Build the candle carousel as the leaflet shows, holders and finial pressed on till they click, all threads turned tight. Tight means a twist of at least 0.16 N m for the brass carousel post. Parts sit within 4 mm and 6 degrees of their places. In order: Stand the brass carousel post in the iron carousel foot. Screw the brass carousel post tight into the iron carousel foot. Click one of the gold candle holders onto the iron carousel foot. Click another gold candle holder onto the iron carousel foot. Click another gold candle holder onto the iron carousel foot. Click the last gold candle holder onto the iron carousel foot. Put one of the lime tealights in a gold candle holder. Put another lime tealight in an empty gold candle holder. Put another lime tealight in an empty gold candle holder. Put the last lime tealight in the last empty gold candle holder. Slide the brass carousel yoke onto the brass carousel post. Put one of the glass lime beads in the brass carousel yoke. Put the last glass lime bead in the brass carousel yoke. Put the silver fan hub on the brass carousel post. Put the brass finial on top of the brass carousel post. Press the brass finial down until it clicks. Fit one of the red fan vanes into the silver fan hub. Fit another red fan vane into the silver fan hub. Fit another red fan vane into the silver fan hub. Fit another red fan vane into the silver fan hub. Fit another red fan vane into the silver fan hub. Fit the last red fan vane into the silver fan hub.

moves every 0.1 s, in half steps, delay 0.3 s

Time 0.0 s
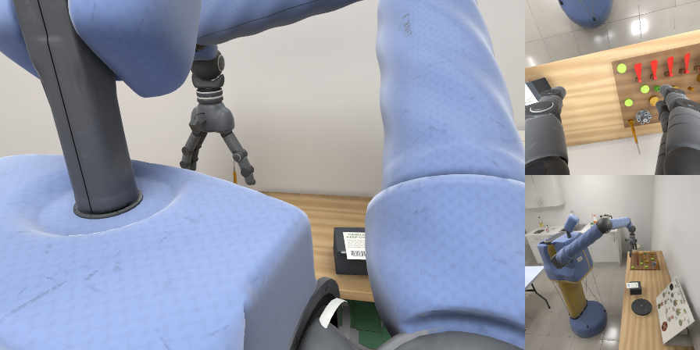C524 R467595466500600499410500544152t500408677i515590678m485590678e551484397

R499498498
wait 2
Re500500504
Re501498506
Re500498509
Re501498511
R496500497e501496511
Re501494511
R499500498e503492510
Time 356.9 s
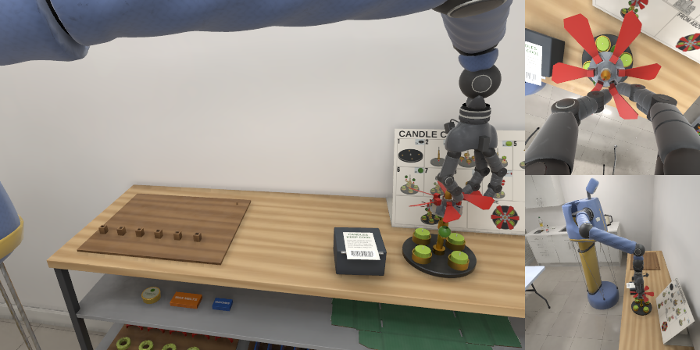C524 R613609450504600499599497516024t500488676i515515677m485554678e552489363

R495512498500504500500
R495512498500506500500
R495506498t500500501
hold
hold
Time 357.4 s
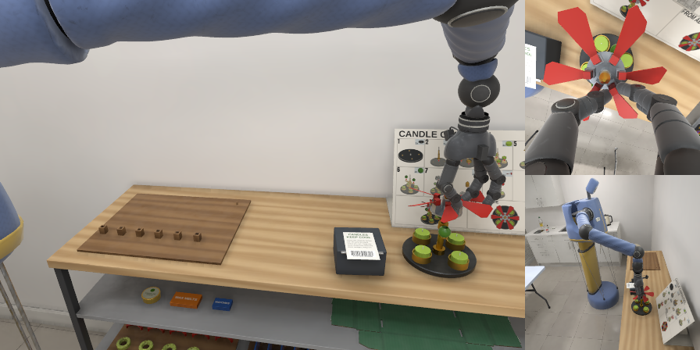C524 R613613449504600499599496513024t500489676i515515677m485554678e552491363

Rt500498501
Ri500503500
R496500500t500497501
hold
Rt500497500i500503499
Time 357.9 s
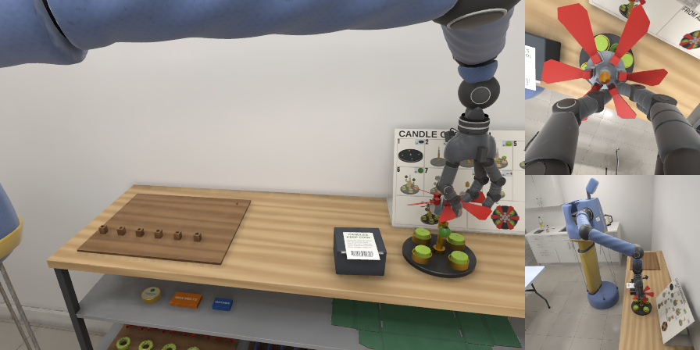C524 R613613449504600500599496513024t500488677i515516677m485554678e552492362

Ri500503499
Rt500498500i500504500
Ri500505501
Ri500505501
hold
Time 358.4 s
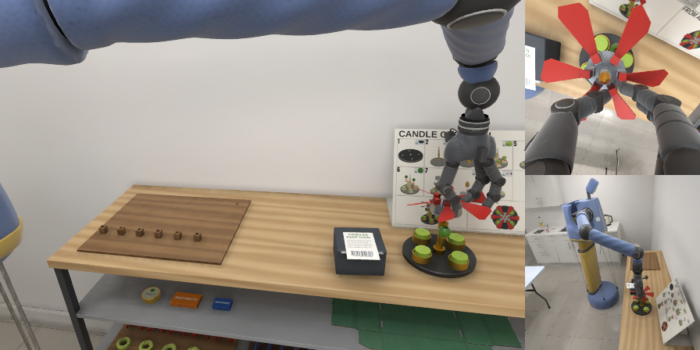C524 R613614449504600500599497513028t500487676i515520676m485554678e552492362

hold
R496492497
R499484494
R499470494
R496458497e497482511
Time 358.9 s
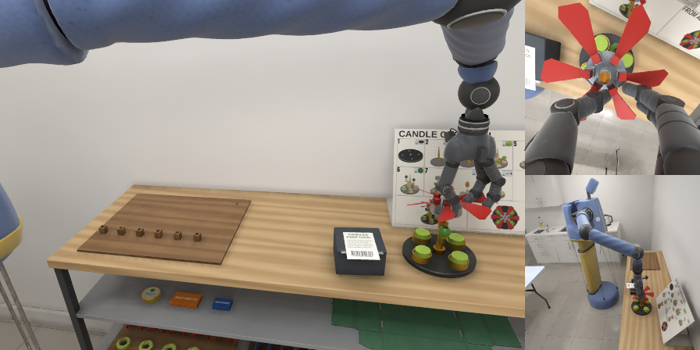C524 R613613449504600500599497513030t500487676i515525677m485554678e552492362

R495460498e497484511
R496470500i500501501
R496484497
hold
hold
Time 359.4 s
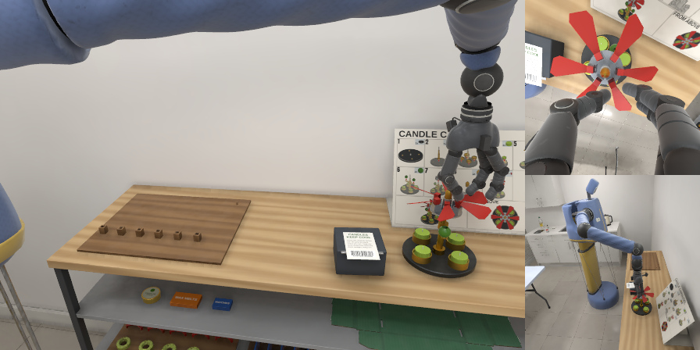C524 R613606448504600500599496513032t500486677i515525677m485554678e552487360

hold
R496484500t500490500i500496500m500496500e498494517
R498468501501500497500m500488500
R506450510503492489500
R513448516505486484500m500488500
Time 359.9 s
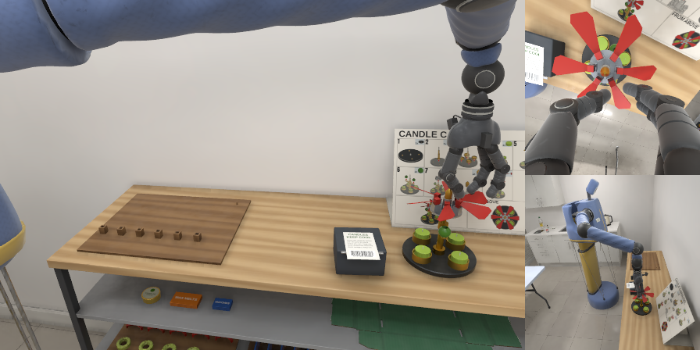C524 R613604448504600500599496513033t500484677i515525678m485554678e552486360

R516482516505486484500m500488500
R513532511501490486500m500488500
R507544508501494490500m500487500
R500532504m500487500
R497512499t500503499i500498499m500499499
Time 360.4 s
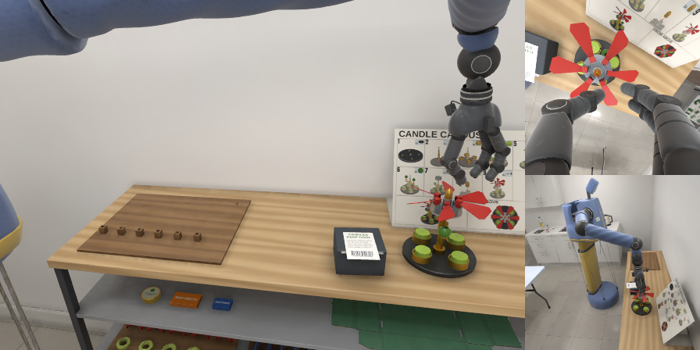C524 R617600452515599503596484522030t500476677i515522678m485535679e553484358

Rt500499500i500501500m500497499
Rt500499500i500501500m500497500
hold
hold
R497506499
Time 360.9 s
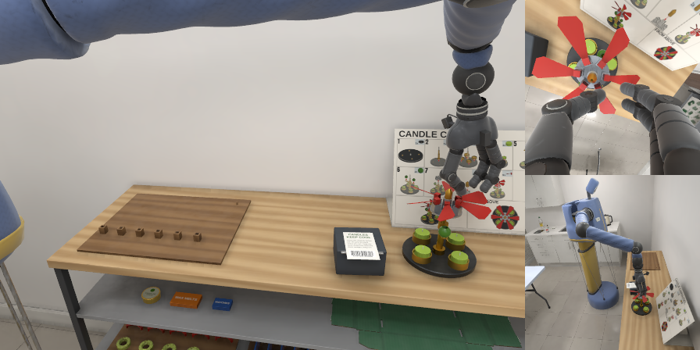C524 R618604453517598504596482523025t500476676i515522678m485526678e553486357

R497512499
R496512497e498508517
R495508498500500500500
R496506500
R496508497
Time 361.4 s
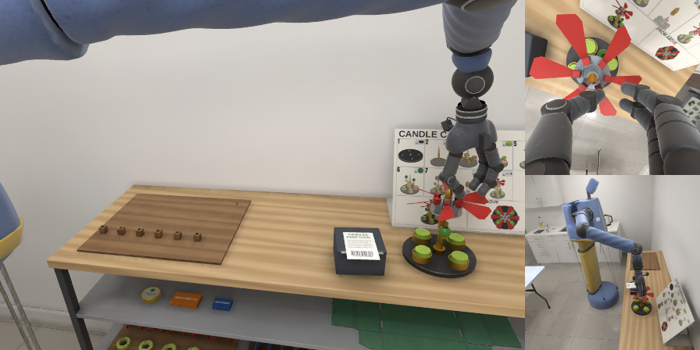C524 R618607453517598504596482523025t500476676i515523678m485523678e553487358

R496504497
hold
Rt500499501
hold
hold
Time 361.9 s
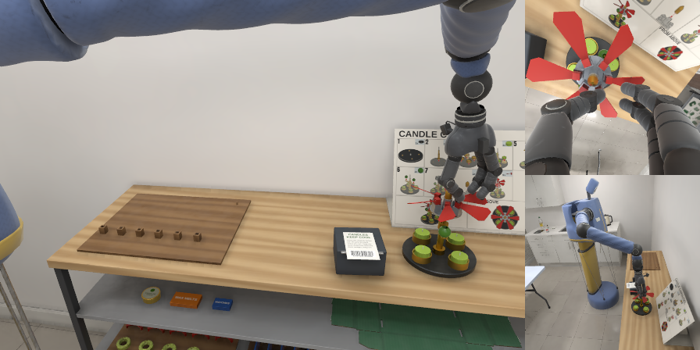C524 R618609453517598504596483523023t500477676i515523678m485523678e553487359

R499492498t500498502
R499482498t500497502
R497468499t500498501
R495458498t500500499
R494462497t500501499
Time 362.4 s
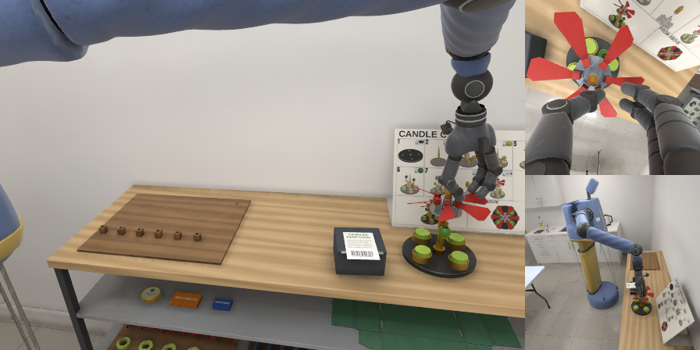C524 R618608453517599504596483523025t500475677i515523678m485523678e553487358

R495470498
hold
R498494501
hold
hold
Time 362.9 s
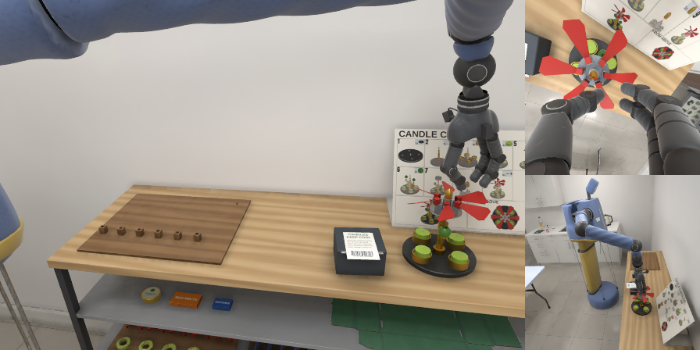C524 R618600453517598504596482523025t500476677i515523678m485523678e553484356

R496484497498500505500t500496500i500504500m500504500
R499470494498500513500t500488500i500513500m500512500e494490535
R507454484496500518500t500480500i500520500m500520500
R518444471494500522500t500482500i500518500m500519500
R534452449495500516500
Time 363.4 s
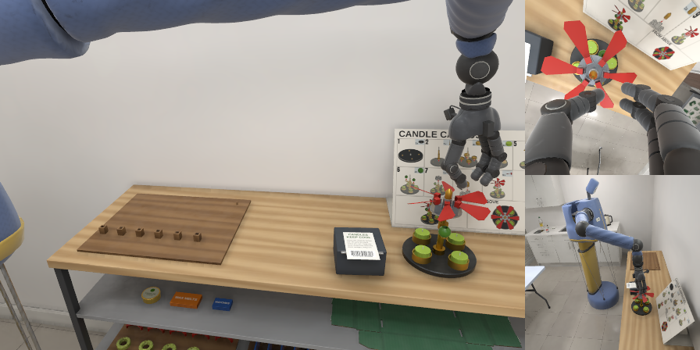C524 R618598452512599503596487523034t500471677i515527678m485527678e552482359

R544466430498500508500
R546476422
R537482434498500501500
R524488457498500501500i500501500
R511492475
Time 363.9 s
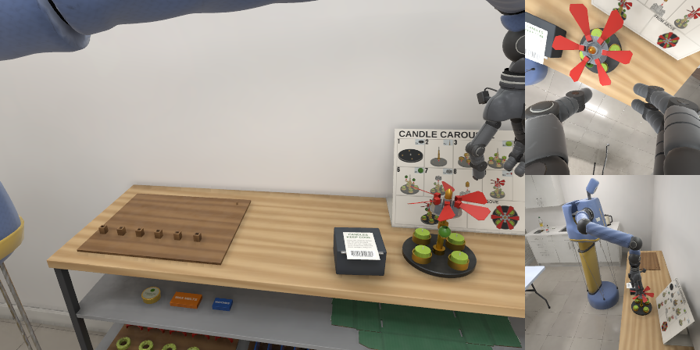C524 R628588438500600501597499524069t500454677i515545678m485545678e552480359

R502494487
hold
R496496497
hold
R496494497t500504500i500496500m500496500
